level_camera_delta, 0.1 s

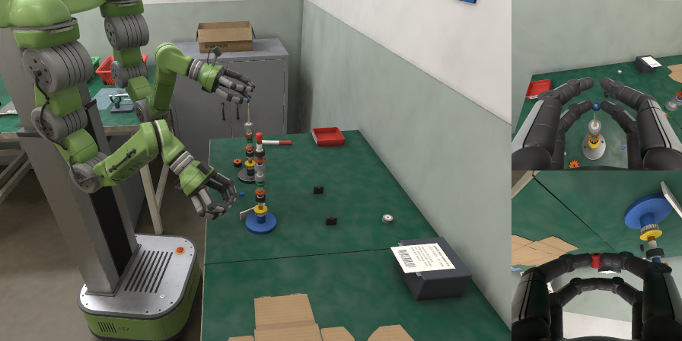R -79 553 666, 68 67 -29, 40 0 92, 7, tips 18 -12 130, 18 12 130, -18 5 129, -18 -5 130. L -33 370 991, 91 37 -17, -18 0 -98, 7, tips 18 12 146, 18 -12 147, -18 -13 147, -18 13 147. Base. Camera 678, -1 55 84, 100 2 0

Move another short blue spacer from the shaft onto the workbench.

R500500500500500500493t500516489i496475480m500476481r500524481 L496478498500500500499t500500500i500500500m500501500r500499500 B500500500
